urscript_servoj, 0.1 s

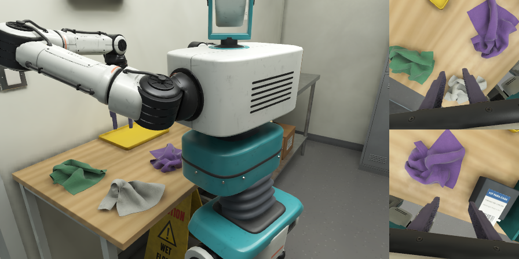R joints 85 44 -76 127 94 -101 58, 341 -155 158, 0 -1 -100, 43 -90 0, 68. L joints 114 36 -104 110 109 -85 36, 407 135 195, -1 0 -100, -56 -83 0, 39. Torso joints 400. Base. Camera -396 549 536, 68 -63 -38, -68 -73 -1
servoj([1.4872, 0.7683, -1.3211, 2.2172, 1.6406, -1.7665, 1.0076]) # right
rq_move(120) # right
servoj([1.9933, 0.6347, -1.8159, 1.9179, 1.9010, -1.4792, 0.6253]) # left
rq_move(177) # left
set_torso([0.400])
set_base([0.000, 0.000, 0.0000])

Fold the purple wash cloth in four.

servoj([1.4596, 0.7414, -1.3444, 2.2067, 1.5924, -1.7411, 1.0137]) # right
rq_move(130) # right
servoj([1.9389, 0.5575, -1.8057, 1.8548, 1.8600, -1.4521, 0.5033]) # left
rq_move(180) # left
set_base([0.000, 0.000, 0.0002])
